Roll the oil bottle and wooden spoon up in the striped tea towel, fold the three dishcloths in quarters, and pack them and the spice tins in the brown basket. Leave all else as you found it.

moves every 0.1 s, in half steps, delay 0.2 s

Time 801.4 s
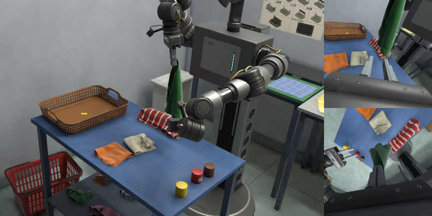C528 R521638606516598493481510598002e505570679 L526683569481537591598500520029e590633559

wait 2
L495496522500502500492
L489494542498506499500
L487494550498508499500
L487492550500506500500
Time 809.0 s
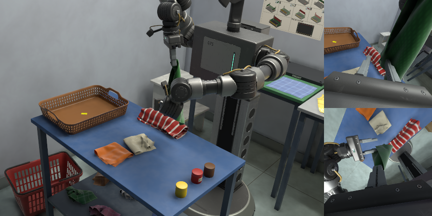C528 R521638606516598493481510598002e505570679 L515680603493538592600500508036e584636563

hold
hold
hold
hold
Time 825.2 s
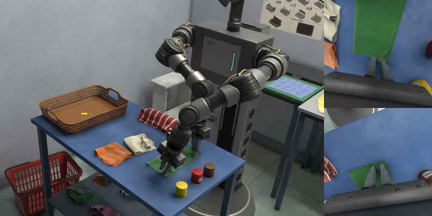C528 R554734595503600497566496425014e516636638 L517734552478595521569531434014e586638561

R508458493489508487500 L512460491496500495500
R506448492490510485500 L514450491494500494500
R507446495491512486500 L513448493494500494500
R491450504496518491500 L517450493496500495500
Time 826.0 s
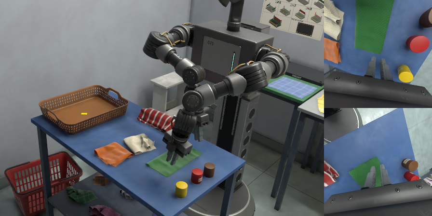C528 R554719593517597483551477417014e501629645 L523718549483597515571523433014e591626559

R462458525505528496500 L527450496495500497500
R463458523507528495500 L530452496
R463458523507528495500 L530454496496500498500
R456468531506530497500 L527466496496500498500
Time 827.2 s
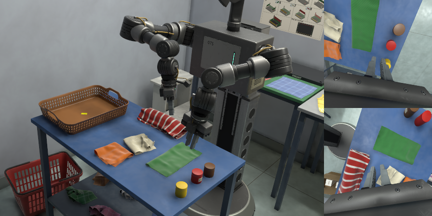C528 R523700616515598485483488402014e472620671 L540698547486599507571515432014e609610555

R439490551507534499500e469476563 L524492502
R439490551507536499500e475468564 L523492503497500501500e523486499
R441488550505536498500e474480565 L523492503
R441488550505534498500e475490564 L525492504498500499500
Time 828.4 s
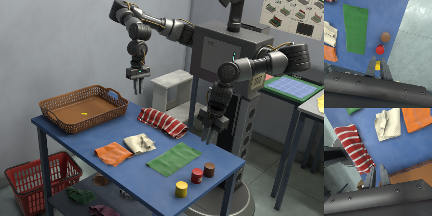C528 R483694649507599488417499444014e455611713 L556693549486599503572512431014e624605554

hold
hold
hold
hold
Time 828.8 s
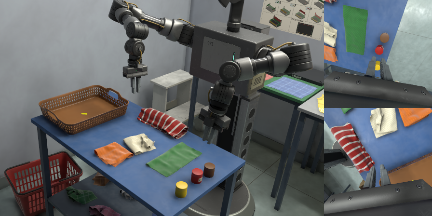C528 R481694651507599488415499448014e454612715 L556693549487599504572512431014e625604554

hold
L500500500
hold
hold
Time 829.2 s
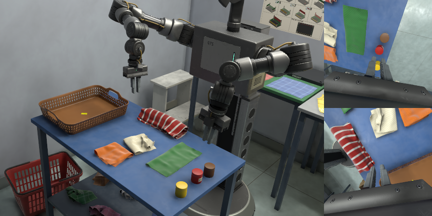C528 R481694651507599488415499448014e454612715 L556693549487599504572512431014e624604554

hold
R486506501504516502530
R470512500506532501500
R466516500506536501500e504490493 L500500500
R466516500506538501500e506484492
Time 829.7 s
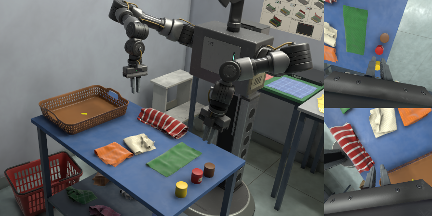C528 R480694651506599488413499452014e454612715 L556693549487599504572512431014e624604554

R466514500505538503500
R468514501505536503500
R468514501504536502500
R466516500504538502500
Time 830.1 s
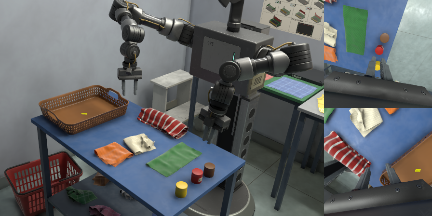C528 R472697651502600492402500478044e455611713 L556693549487599504572512431014e624604554

R465516502505538503500
R468514501505538503500
R469514499503538504500e502500488
R466516500503538504500e507486488
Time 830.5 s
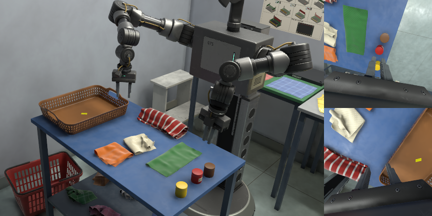C528 R465701651499600495400499506044e454613711 L556693549487599504572512431014e625604554

R466514500503538504500
R466514500503538504500
R468516501504536505500
R466516500503536506500
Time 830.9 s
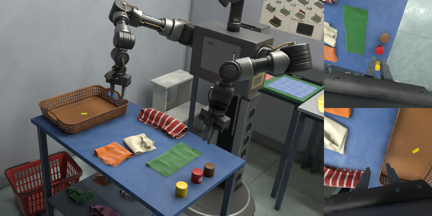C528 R458704651496600499406497534044e455613709 L556693549487599504572512431014e624604554

R470524497504532505500
R473534495505528503500
R473538495505526503500
R476536494503522504500
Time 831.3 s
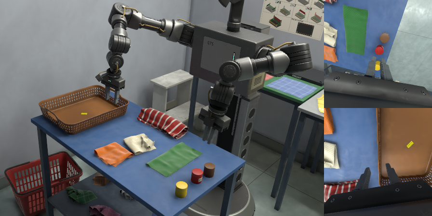C528 R451708651493600503418493557044e455616705 L556693549487599504572512431014e624604554

R484534496501514503500
R494530499
R499530502
R498528504
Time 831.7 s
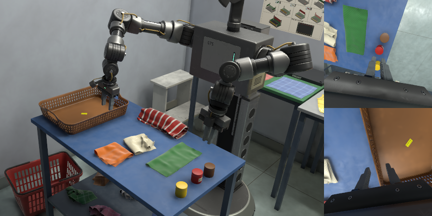C528 R446716650492599507429490569044e455622700 L556693549487599504572512431014e624604554

R499530502
R499528502500500500500
R499516502
hold
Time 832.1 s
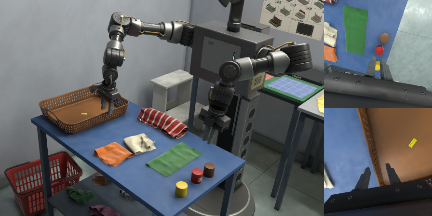C528 R445723650492599507429490569044e454626699 L556693549487599504572512431014e624604554

R500500500
hold
R500500500500500500495
hold
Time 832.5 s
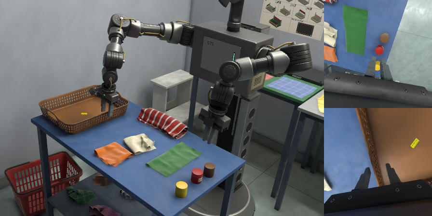C528 R445725650492599507429489569044e454628699 L556693549487599504572512431014e624604554

hold
R502498501500500500495
hold
R500500500500500500495
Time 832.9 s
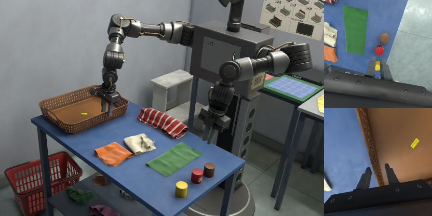C528 R445725650492599507429489569034e454628699 L556693549487599504572512431014e624604554

hold
R500500500500500500495
hold
R500500500500500500495
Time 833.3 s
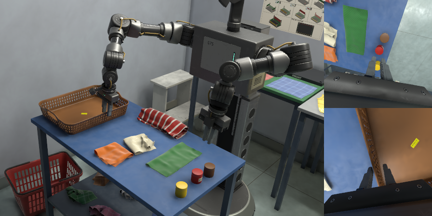C528 R445725650492599507429489569024e454628699 L556693549487599504572512431014e624604554

hold
R500500500500500500495
hold
R500498500500500500496
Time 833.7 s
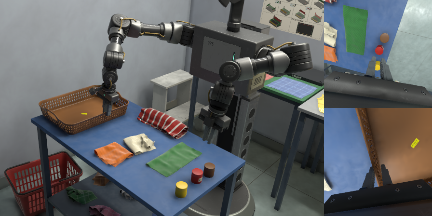C528 R445725650492599507429489569014e454628699 L556693549487599504572512431014e624604554

hold
R502500501500500500497
hold
R500500500500500500497
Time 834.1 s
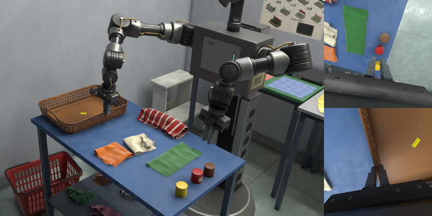C528 R445725650492599507429489570005e454627699 L556693549487599504572512431014e624604554

hold
hold
R500500500499500497505
R500500500499500497500
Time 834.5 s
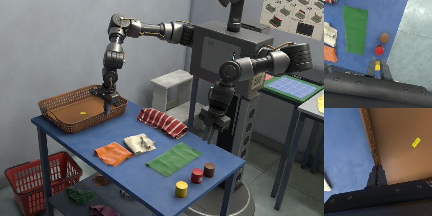C528 R445725650491599508429489570004e454627699 L556693549487599504572512431014e624604554

hold
hold
hold
hold
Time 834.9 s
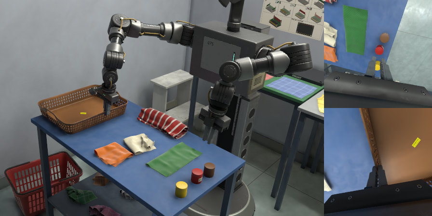C528 R445725650492599508429489570004e455627699 L556693549487599504572512431014e624604554

R504500502
R508500502498498499500
R512500504
R512500504500498500500
R512500502500498500500
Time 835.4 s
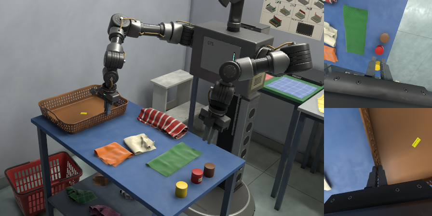C528 R446725650492599507428489569004e454627699 L556693549487599504572512431014e624604554

R512500502499498497500
R512500502499498497500
R512500504
R512500504498498499500
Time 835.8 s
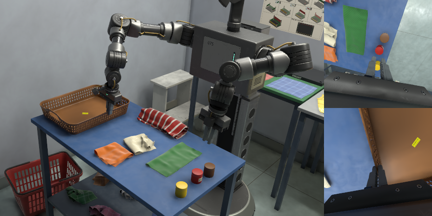C528 R449725651491599507427489568004e454627700 L556693549487599504572512431014e624604554

R512500504498498499500
R512500502
R512500502498498499500
R512500502
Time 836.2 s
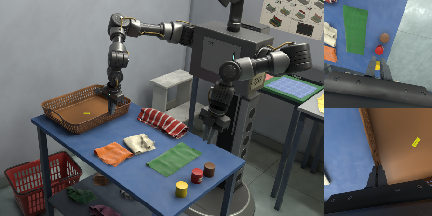C528 R451725652491599507426489566004e454627700 L556693549487599504572512431014e624604554

R510500503500498500500
R506500501
R504500500499500497500
hold
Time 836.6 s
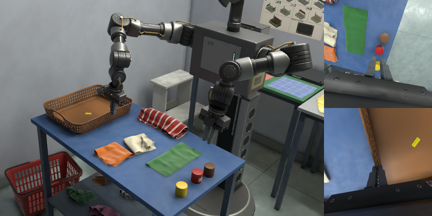C528 R453725652491599507425488565004e454627701 L556693549487599504572512431014e624604554

hold
R500500500498500499536
hold
hold
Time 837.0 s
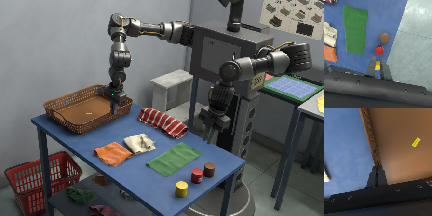C528 R454725652491599507425489565004e454627701 L556693549487599504572512431014e624604554

hold
hold
hold
hold
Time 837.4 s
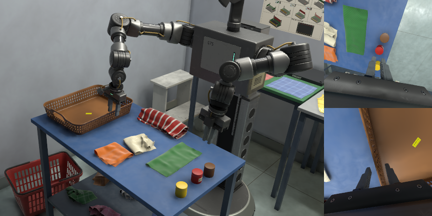C528 R453725652492599506425490565040e454627701 L556693549487599504572512431014e624604554

hold
R499498502
R502478501
R504454497
R505442496
R505442496e509458500
R504464497e509466496
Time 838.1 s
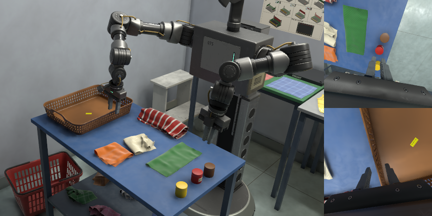C528 R454720652492599506425490565040e454624702 L556693549487599504572512431014e624604554

R501486498e506486494
hold
hold
R526492477499516497540
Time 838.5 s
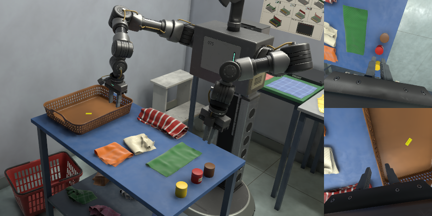C528 R454712652491599506425489565040e455618702 L556693549487599504572512431014e624604554

R555482452496532495540e518486458
R565478442495538497540e525478450
R564478439495538497539e526480452
R563480441493536496500
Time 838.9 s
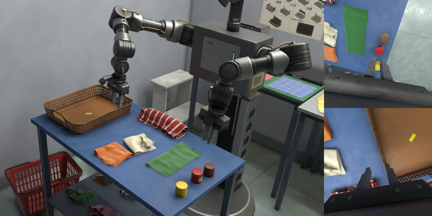C528 R460710647494600506433492574045e457617698 L556693549487599503572512431014e624604554

R562482445494536494500
R562480445494536494500
R563482443496536495500e530488453
R560494444497536496500e536484449
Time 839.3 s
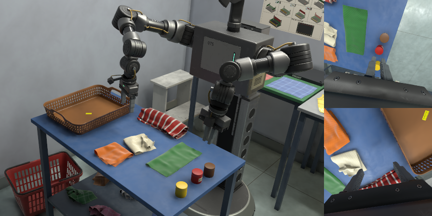C528 R474706634498600502456497590084e462614688 L556693549487599504572512431014e625604554

R555506448498534499500e535498448
R552512451498532499500e532514449
R552514451498534499500
R552514451498534499500
